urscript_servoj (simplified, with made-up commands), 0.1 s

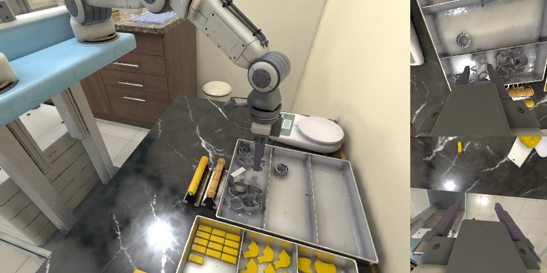R joints 45 15 121 0 44 -45, 524 -430 243, 0 0 -100, 0 -100 0, 80. L joints -19 74 47 -2 54 17, 861 -12 58, 9 0 -100, -6 -100 0, 41. Torso joints 723. Camera 836 -427 473, -22 73 -65, 96 29 1
right: servoj([0.7884, 0.2579, 2.1190, -0.0001, 0.7646, -0.7882])
right: rq_move(0)
left: servoj([-0.3361, 1.2876, 0.8277, -0.0299, 0.9438, 0.2887])
left: rq_move(123)
set_torso([0.723])

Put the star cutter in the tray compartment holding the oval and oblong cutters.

left: servoj([-0.3378, 1.3507, 0.7907, -0.0305, 0.9173, 0.2908])
left: rq_move(135)
